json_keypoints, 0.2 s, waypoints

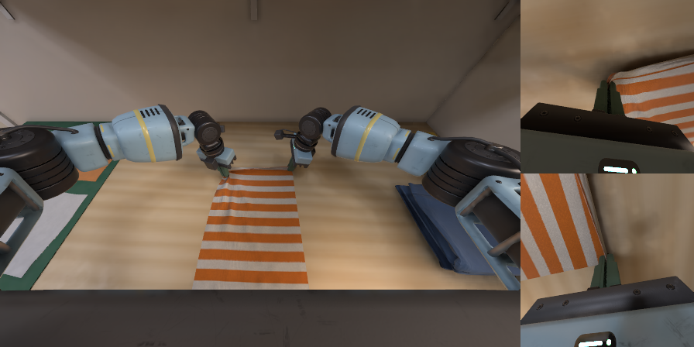R 613 -115 809, 7 18 -98, 100 1 7, 2. L 585 129 811, 6 -10 -99, -38 -92 7, 3. Base. Head 0 52. Camera 190 0 1303, 62 0 -78, 0 -100 0
{"right": {"points": [604.3, -136.9, 926.5, 601.8, -114.8, 808.1, 623.6, -114.6, 809.7]}, "left": {"points": [577.2, 140.5, 930.2, 580.3, 118.2, 811.8, 588.9, 139.1, 810.3]}, "base": [0.0, 0.0, 0.000], "head": [0.000, 0.899]}

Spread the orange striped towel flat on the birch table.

{"right": {"points": [612.5, -136.8, 926.4, 597.3, -114.8, 806.7, 648.1, -114.6, 811.1]}, "left": {"points": [579.1, 144.6, 926.2, 578.3, 112.5, 808.5, 594.9, 152.8, 805.5]}, "base": [-0.7, -0.1, 0.000]}
